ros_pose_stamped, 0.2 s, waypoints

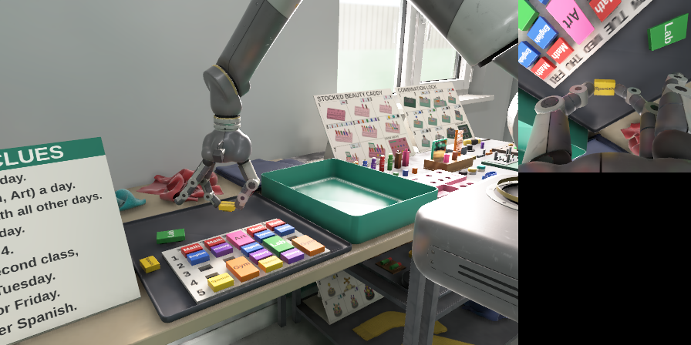R 630 168 74, 7 2 -100, 71 70 6, 34, tips 0 -30 176, 30 111 168, 0 28 178, -30 113 167. Base. Camera -83 562 387, 79 -54 -29, -57 -82 -3
pose: {position: {x: 0.6298, y: 0.1676, z: 0.0739}, orientation: {x: 0.385, y: 0.922, z: 0.022, w: 0.027}}
gripper: {position: 0.0342}
thumb: {thumb_x: 0.0000, thumb_y: -0.0299, thumb_z: 0.1758}
index: {index_x: 0.0303, index_y: 0.1107, index_z: 0.1683}
middle: {middle_x: 0.0000, middle_y: 0.0276, middle_z: 0.1781}
ring: {ring_x: -0.0303, ring_y: 0.1130, ring_z: 0.1666}
base: {forward: 0.0000, left: 0.0000, turn_left: 0.000}

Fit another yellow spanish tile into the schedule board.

pose: {position: {x: 0.5834, y: 0.1955, z: 0.0742}, orientation: {x: 0.687, y: 0.725, z: 0.009, w: 0.054}}
gripper: {position: 0.0201}
thumb: {thumb_x: 0.0000, thumb_y: -0.0262, thumb_z: 0.1746}
index: {index_x: 0.0303, index_y: 0.1164, index_z: 0.1636}
middle: {middle_x: 0.0000, middle_y: 0.0228, middle_z: 0.1768}
ring: {ring_x: -0.0303, ring_y: 0.1129, ring_z: 0.1667}
base: {forward: -0.0008, left: 0.0000, turn_left: 0.000}
